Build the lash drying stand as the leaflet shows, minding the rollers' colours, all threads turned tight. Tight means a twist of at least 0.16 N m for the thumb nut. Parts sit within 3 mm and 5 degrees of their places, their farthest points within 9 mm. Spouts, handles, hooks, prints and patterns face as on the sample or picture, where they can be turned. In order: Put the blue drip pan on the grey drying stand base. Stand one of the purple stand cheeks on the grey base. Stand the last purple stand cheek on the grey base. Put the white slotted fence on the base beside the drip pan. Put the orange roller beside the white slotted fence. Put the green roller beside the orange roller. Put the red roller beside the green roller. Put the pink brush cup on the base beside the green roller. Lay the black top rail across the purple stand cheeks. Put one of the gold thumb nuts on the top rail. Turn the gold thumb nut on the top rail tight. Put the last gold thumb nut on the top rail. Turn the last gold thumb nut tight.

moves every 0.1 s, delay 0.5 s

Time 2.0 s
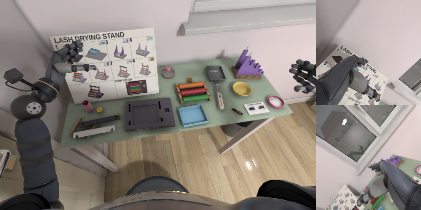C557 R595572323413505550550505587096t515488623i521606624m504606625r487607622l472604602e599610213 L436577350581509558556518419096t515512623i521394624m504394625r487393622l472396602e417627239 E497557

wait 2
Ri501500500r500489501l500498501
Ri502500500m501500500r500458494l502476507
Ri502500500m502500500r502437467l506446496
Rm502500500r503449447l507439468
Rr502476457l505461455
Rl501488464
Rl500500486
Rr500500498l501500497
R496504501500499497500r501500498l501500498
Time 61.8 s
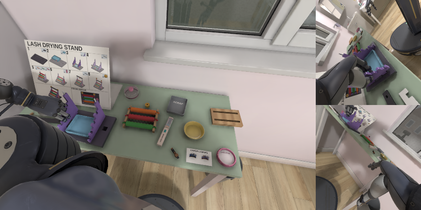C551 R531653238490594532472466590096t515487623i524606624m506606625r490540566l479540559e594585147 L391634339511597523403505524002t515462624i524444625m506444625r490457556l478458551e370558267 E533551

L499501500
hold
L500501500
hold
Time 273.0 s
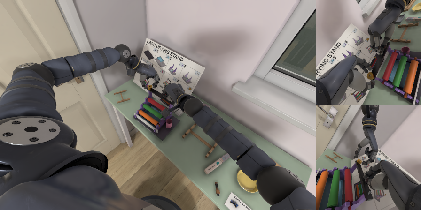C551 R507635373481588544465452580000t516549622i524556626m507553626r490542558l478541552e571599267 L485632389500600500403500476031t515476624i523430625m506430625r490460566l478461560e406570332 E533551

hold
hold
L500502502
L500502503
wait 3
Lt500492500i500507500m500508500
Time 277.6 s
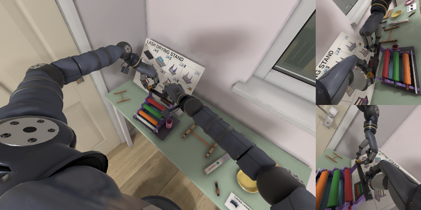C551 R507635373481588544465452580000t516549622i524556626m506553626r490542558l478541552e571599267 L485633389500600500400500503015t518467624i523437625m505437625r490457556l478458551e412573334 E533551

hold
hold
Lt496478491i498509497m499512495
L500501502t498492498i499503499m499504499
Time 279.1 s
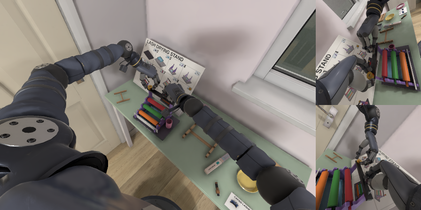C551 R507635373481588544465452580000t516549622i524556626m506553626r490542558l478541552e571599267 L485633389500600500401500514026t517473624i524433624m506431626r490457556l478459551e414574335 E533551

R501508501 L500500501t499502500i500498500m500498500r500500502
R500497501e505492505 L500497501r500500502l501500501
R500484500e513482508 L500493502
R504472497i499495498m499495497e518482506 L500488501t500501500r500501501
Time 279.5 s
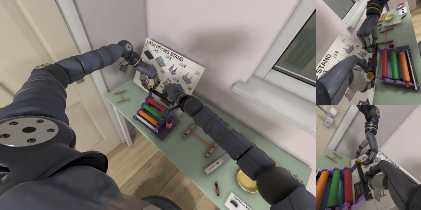C551 R507635373481588544465452580000t516549622i524556626m506553626r490542558l478541552e571599267 L485633389500600500401500514030t516476624i524431626m506431626r490459563l478460557e414574336 E533551

R511468490499502500500e520488499 L501484499l500501501
R523476479499505500500e527499486 L504482496
R534485469499507500500m500496498 L511483493500499500500
R539492465498508500500 L525493487500496500500
R540492465498508500500 L538503481500494500500e507500504
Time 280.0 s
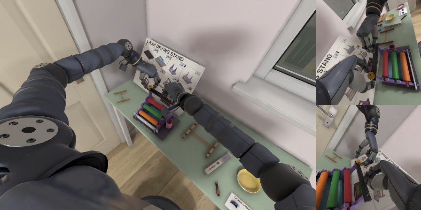C551 R507632372481588543465453581000t516547623i524555626m506551626r490542558l478541552e573595267 L486631389500600500401500514033t515477624i524429626m507429626r490459565l479460559e414573335 E533551

R540493465498508500500t499500500i500497499m500497499 L544508477500493500500e511503505
R540493465498508500500r500500501l501499501 L545507477500493500500
R540492465498508500500r500500502e529498467 L544507477500493500500
R540492465498508499500t500500499m500498498l500499502e528495466 L544506477500493500500
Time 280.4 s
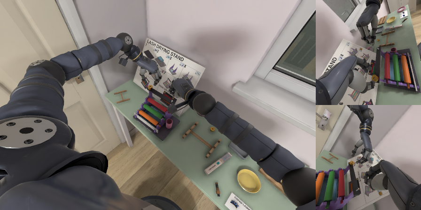C551 R517621364484589543470454584000t516547623i524555625m506551625r490542558l478541552e585594262 L488624388500600500401500513034t515477624i524429626m507429626r490460566l479461560e413571335 E533551

R540492465498508499500m500498498e526494464 L544507477500493500500
R539493465498508500500t500500499m500498499r500500501l500500501e524493463 L544509478500493499500
R539493465498508500500 L543512478500493499500
R540492465497508500500 L542514478500493500500
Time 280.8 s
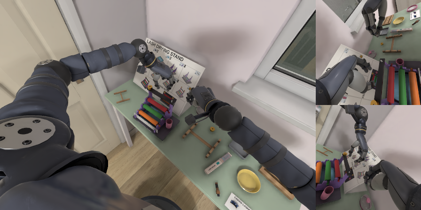C551 R534618348489590543481456588000t516546623i524555625m506551626r490542558l478541552e598597248 L505627379500600500400500503034t515477624i524429626m507429626r490460566l479461560e418572337 E533551

R540492465497508500500 L540517478500493500500
R539492465498508500500 L539521479500494500500
R539492466498508499500m499499499e516479457 L539524480501494500500
R539492466498508499500e515474456 L538526480501494500500
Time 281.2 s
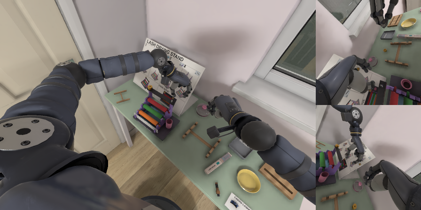C551 R552614333495591541492458590000t516545623i524554625m506551625r490542560l478540554e610595232 L525630369500600499400500492034t515477624i524429626m507429626r490460566l479461560e428576340 E533551

R539492466498508500500 L537527481500494500500
R539492465498508500500 L536528481500494500500
R539492465498508500500 L534529482501494499500
R539492466498508500500 L530529484501495499500
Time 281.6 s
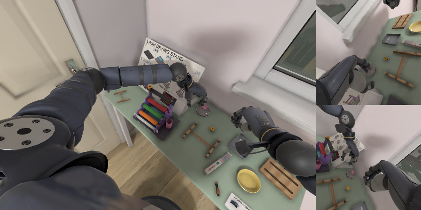C551 R569610317500592539503461592000t516545623i524554625m506550625r490542560l478540554e618589213 L543637360500600499402499482034t515477624i524429626m507429626r490460566l479461560e442582341 E533551

R538492466498508500500 L519525490
R537492467498508500500 L508519495500498500500e511506493
R529493474498506500500m501498499 L502511499
R519495483499504499500
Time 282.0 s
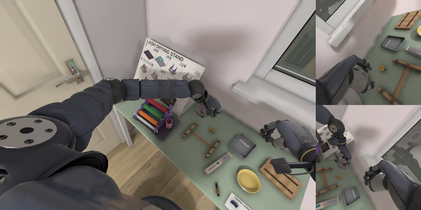C551 R587607302505593536514463592000t516545623i524554625m505550625r490542560l478540554e623577193 L560649351499600499404499473034t515477624i524429626m507429626r490460566l479461560e458590337 E533551

R510498492
hold
R501500500
hold
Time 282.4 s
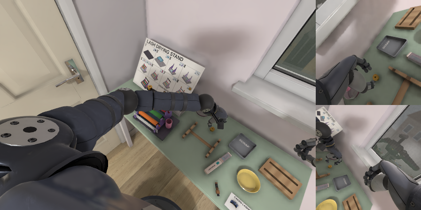C551 R602604289509594533524466591000t516545623i524554625m505550625r490542560l478540554e622561173 L568660347500600500405499469034t515477624i524429626m507429626r490460566l479461560e467596332 E533551

hold
hold
hold
Rm499499500
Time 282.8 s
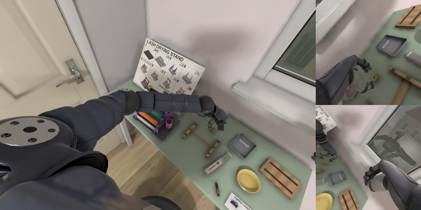C551 R610602282511594532529466590000t516545623i524554625m506550625r490542560l478540554e620555168 L569661346500600500405500468034t515477624i524429626m507429626r490460566l479461560e468596332 E533551

L500499499
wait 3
L499506500
L499513501
Rm501498499 L500517500
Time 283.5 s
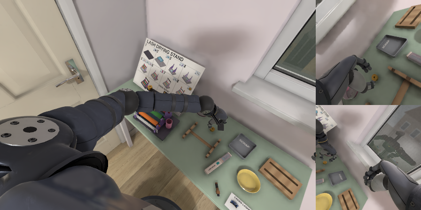C551 R610602282511594532529467590000t516545623i524554625m505550626r490542560l478540554e620555168 L569661346500600500405500468034t515477624i524429626m507429626r490460566l479461560e468596332 E533551

L500516500
L500512500501500499500
Rt500501500 L500508500
L500504499
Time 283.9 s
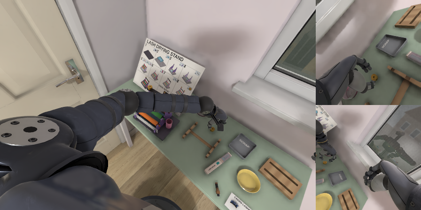C551 R610602282511594532529467590000t516545623i524554625m505550626r490542560l478540554e620555168 L569663346500600500405500468034t515477624i524429626m507429626r490460566l479461560e468597331 E533551

hold
hold
Lt500496500i500505500m500505500
Rm499499499 Lt500488500i500512500m500512500
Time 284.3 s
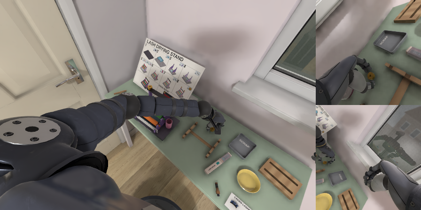C551 R610602282511594532529467590000t517545623i524554625m506550625r490542560l478540554e620555168 L569669346500600500405500468034t515477624i524429626m507429626r490460566l479461560e469599329 E533551

Lt500491500i500509500m500509500
Lt500495499i499503499m500503499l500500499
Lt501492497i499502498m499504497r500500498l501499498
Lt501489496i499504498m499505497r500500497l501500497
Lt501490497r500500497l501499497
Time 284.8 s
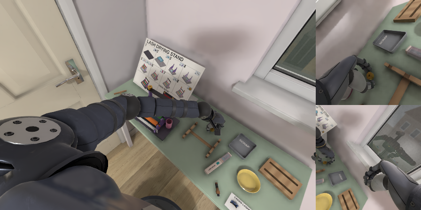C551 R610602282511594532529467590000t517545623i524554625m506550625r490542560l478540554e620555168 L569670346500600500405500468029t515476624i524431626m507431626r490460566l479461560e469600329 E533551

Lr500500497
Lt500491498i499505499r500500497l500500498
Lr500500497l500500498
Lr500500497l500500498
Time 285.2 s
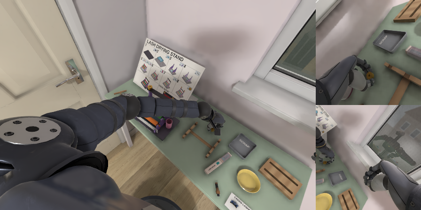C551 R610602282511594532529467590000t516545623i524554625m505550625r490542560l478540554e620555168 L569670346500600500405500468018t515470624i523437625m506436625r490460565l479461558e469600329 E533551

L500499500
Rm501498499 L500494500r500499498l500499498
L498487501
L492478503500498500500
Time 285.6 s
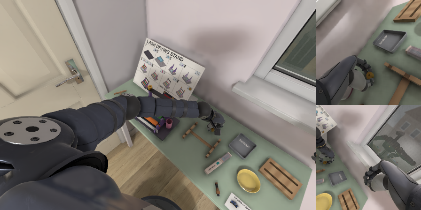C551 R610602282511594532529467590000t516545623i524554625m505550625r490542560l478540554e620555168 L569670346500600500405500468018t515469624i523437625m506436625r490460561l479460555e469600329 E533551

L485471505499495500500r499499498l500499499
L473469509500490500500
L463469513500486500500e463490511
L459471514500485501500r500498499l500500499e462488510
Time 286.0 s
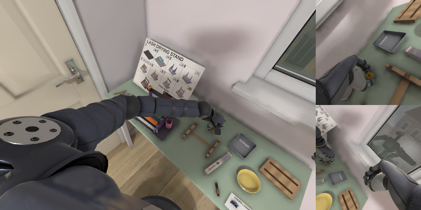C551 R610602282511594532529467590000t516545623i524554625m506550625r490542560l478540554e620555168 L569668346500600500405501468018t515470624i523437625m506436625r490460558l479460553e469600329 E533551

L459470515500485501500
Rm499499499 L459471514499485500500
Rt500500499 L459471514499485500500
L459471515500486501500
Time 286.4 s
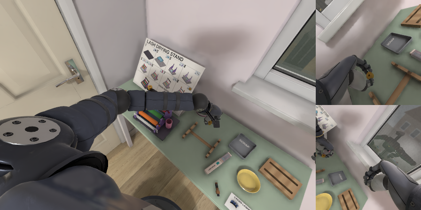C551 R610602282511594532529467590000t517545623i524554625m507550625r490542560l478540554e620555168 L560656349501600501409501458018t515470624i523437625m506436625r490459556l478458552e460597333 E533551

L459470515500486501500
L459470514499485500500
L460473514499485500500e470481500
Rm500499500 L463482513500486501500
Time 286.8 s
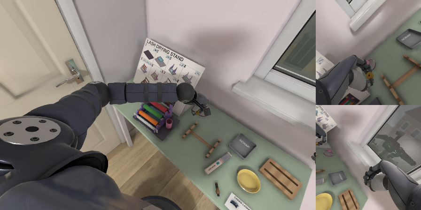C551 R610602282511594532528467590000t517545623i524554625m506550625r490542560l478540554e620555168 L542643356501600500422501438018t515470624i523437625m506436625r490457556l478459551e443592336 E533551

L469493511500489501500
Rt501501501m500498500 L481504507500494501500t499491497
L493510503500498500500
L500508500
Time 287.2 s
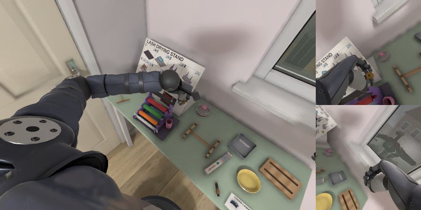C551 R610602282511594532528467590000t517544622i524554625m506550625r490542560l478540554e620555167 L524629362501600500438501422018t515470624i523437625m506436625r490457556l478459551e429586336 E533551

hold
Rt500502499
hold
hold
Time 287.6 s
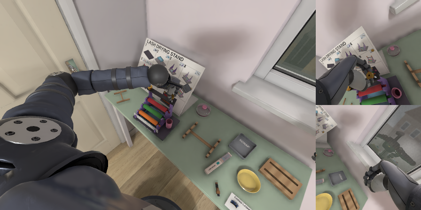C551 R610602282511594532528466590000t517544622i524554625m506550625r490542560l478540554e620555168 L513627366500600501449500414018t514470624i523437625m506436625r490457556l478459551e420581335 E533551

L500500500500500501500
L502501499
L503503498500500501500t502491498
L503504498
L501505499500500501500
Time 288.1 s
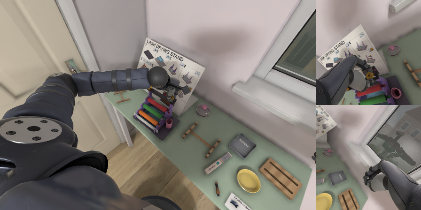C551 R610602282511594532529467590000t517545623i524554625m506550625r490542560l478540554e620555168 L513629366500600501449500414017t513470623i523438625m506436625r490457556l478459551e419582334 E533551

L500505499
L500505500
L500504500
L500502500
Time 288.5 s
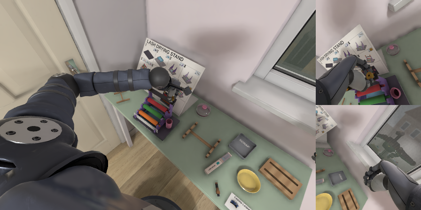C551 R610602282511594532529467590000t517545623i524554625m506550625r490542560l478540554e620555168 L513630366499600501449500414018t514470624i523438625m506436625r490457556l478459551e420582335 E533551

L500501500
hold
hold
L499500499500505500500
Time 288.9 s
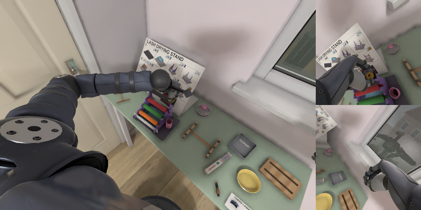C551 R610602282511594532528467590000t517545623i524554625m506550625r490542560l478540554e620555168 L514632365498600500449499414018t514470624i523438625m506436625r490457556l478459551e421583334 E533551

L499500498500513500500
L499500498500523500500
L499501499499532500500
L499501499499536500500e490478504
L499501499499537500500e495470509
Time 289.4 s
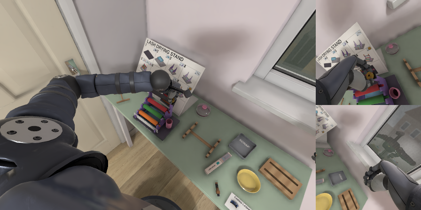C551 R610602282511594532529466590000t517545623i524554625m506550625r490542560l478540554e620555168 L514632365498600501448499415018t514470624i523438625m506437625r490457556l478459551e421584334 E533551

L499500500499537500500
L499500501499537500500
L499500501499537500500
L499500500499539500500
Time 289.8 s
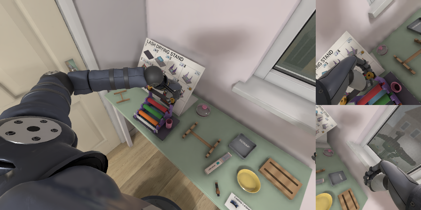C551 R610602282511594532528466590000t517545623i524554625m506550625r490542560l478540554e620555168 L514633365498600501419499441017t515469624i523437625m506436625r490457556l478459551e417580334 E533551

L499500500499543500500
L500500500499546501500t499491498
L500501500499548501500e541502512
L500500500499550500500
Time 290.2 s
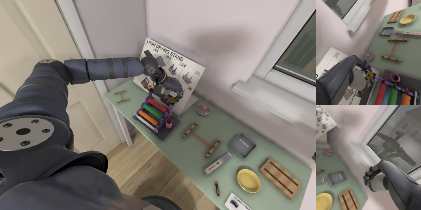C551 R610602282511594532529467590000t517545623i524554625m506550625r490542560l478540554e620555168 L513632365498600501400498492017t515469624i523437625m506436625r490457556l478459551e416571337 E533551

L500500500500550500500
L500501500500550500500
L500500501500550501500
L500500500500548501500e544492502
